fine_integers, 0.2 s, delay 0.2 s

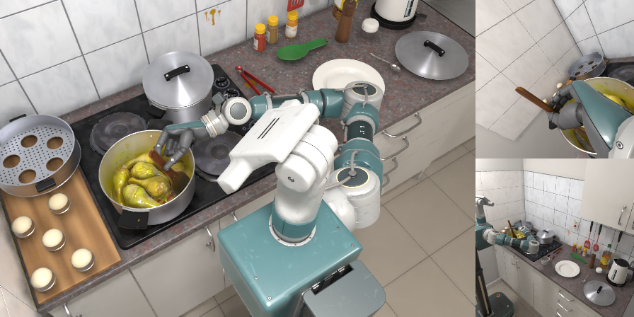R 410 96 228, -54 80 -28, 83 56 0, 2, tips 14 38 124, 23 55 125, 5 54 125, -10 43 56, -22 42 51. Base. Camera -182 248 1084, 49 -30 -82, -52 -85 -1
41032,9647,22751,-8998,-16886,-6707,221,1400,3755,12428,2348,5506,12455,516,5447,12455,-997,4282,5594,-2193,4188,5087,0,0,0

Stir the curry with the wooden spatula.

40668,10098,22795,-9283,-16752,-6953,0,1698,6662,11039,2100,4296,11937,499,3915,11619,-1008,4305,5584,-2158,4189,5078,4,-11,2
